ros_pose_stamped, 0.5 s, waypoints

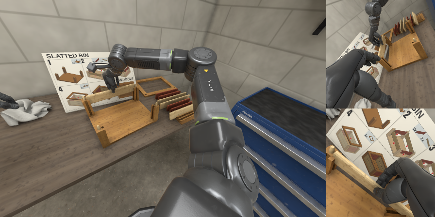R 615 -349 134, -1 -2 -100, 99 -12 0, 3, tips 15 35 124, 19 54 125, 5 53 122, -12 51 122, -28 53 109. L 578 21 213, 1 -35 -94, -2 94 -35, 96, tips 15 12 123, 21 -106 124, 4 -106 125, -13 -107 122, -28 -104 102. Base. Head -54 36. Camera 126 -72 477, 37 -66 -65, -80 -58 13
right_pose: {position: {x: 0.6155, y: -0.3493, z: 0.1338}, orientation: {x: 0.748, y: 0.664, z: -0.009, w: 0.006}}
right_gripper: {position: 0.0026}
right_thumb: {thumb_x: 0.0154, thumb_y: 0.0355, thumb_z: 0.1241}
right_index: {index_x: 0.0188, index_y: 0.0536, index_z: 0.1246}
right_middle: {middle_x: 0.0053, middle_y: 0.0525, middle_z: 0.1224}
right_ring: {ring_x: -0.0120, ring_y: 0.0508, ring_z: 0.1216}
right_little: {little_x: -0.0279, little_y: 0.0530, little_z: 0.1095}
left_pose: {position: {x: 0.5784, y: 0.0214, z: 0.2128}, orientation: {x: -0.011, y: 0.984, z: -0.179, w: 0.002}}
left_gripper: {position: 0.0960}
left_thumb: {thumb_x: 0.0151, thumb_y: 0.0120, thumb_z: 0.1231}
left_index: {index_x: 0.0211, index_y: -0.1057, index_z: 0.1242}
left_middle: {middle_x: 0.0040, middle_y: -0.1062, middle_z: 0.1253}
left_ring: {ring_x: -0.0125, ring_y: -0.1069, ring_z: 0.1216}
left_little: {little_x: -0.0281, little_y: -0.1044, little_z: 0.1022}
base: {forward: 0.0000, left: 0.0000, turn_left: 0.000}
head: {pan: -0.951, tilt: 0.620}

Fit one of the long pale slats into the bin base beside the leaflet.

right_pose: {position: {x: 0.6153, y: -0.3493, z: 0.1242}, orientation: {x: 0.748, y: 0.664, z: -0.009, w: 0.006}}
right_gripper: {position: 0.0000}
right_thumb: {thumb_x: 0.0141, thumb_y: 0.0679, thumb_z: 0.1081}
right_index: {index_x: 0.0199, index_y: 0.0328, index_z: 0.1138}
right_middle: {middle_x: 0.0051, middle_y: 0.0435, middle_z: 0.1175}
right_ring: {ring_x: -0.0115, ring_y: 0.0474, ring_z: 0.1201}
right_little: {little_x: -0.0278, little_y: 0.0536, little_z: 0.1095}
left_pose: {position: {x: 0.5783, y: 0.0213, z: 0.2127}, orientation: {x: -0.011, y: 0.984, z: -0.179, w: 0.002}}
base: {forward: 0.0002, left: 0.0002, turn_left: 0.000}
head: {pan: -0.949, tilt: 0.620}
